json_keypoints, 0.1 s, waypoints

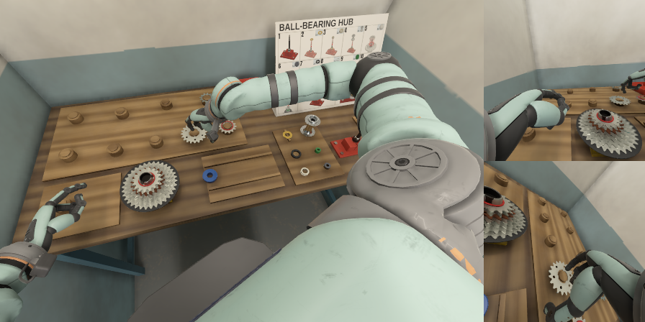R 477 -198 85, -1 2 -100, 93 36 0, 43, tips 13 1 99, 13 77 100, 5 36 62. L 387 110 137, 17 -68 -71, -98 -5 -19, 0, tips 28 -65 80, 24 -92 101, 4 -34 54. Base. Camera 94 -43 578, 41 -34 -84, -58 -81 5
{"right": {"points": [478.1, -201.0, 204.8, 447.7, -209.7, 84.9, 506.1, -187.2, 84.8], "thumb": [12.7, 1.4, 99.3], "index": [12.7, 76.7, 99.8], "middle": [5.4, 36.3, 62.0]}, "left": {"points": [366.8, 191.8, 222.2, 377.7, 109.2, 135.3, 397.3, 110.3, 139.0], "thumb": [27.7, -65.3, 79.6], "index": [23.8, -91.9, 101.5], "middle": [4.5, -34.1, 53.9]}, "base": [0.0, 0.0, 0.000]}

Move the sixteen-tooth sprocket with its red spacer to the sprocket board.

{"right": {"points": [457.7, -124.2, 224.9, 428.1, -135.5, 104.9, 485.7, -110.4, 104.8], "thumb": [12.6, 1.3, 99.3], "index": [11.8, 77.6, 100.3], "middle": [5.4, 36.3, 62.1]}, "left": {"points": [366.8, 191.6, 222.6, 377.7, 109.4, 135.3, 397.3, 110.5, 139.0], "thumb": [27.5, -65.6, 79.8], "middle": [4.4, -34.1, 53.8]}, "base": [0.2, -0.7, -0.001]}
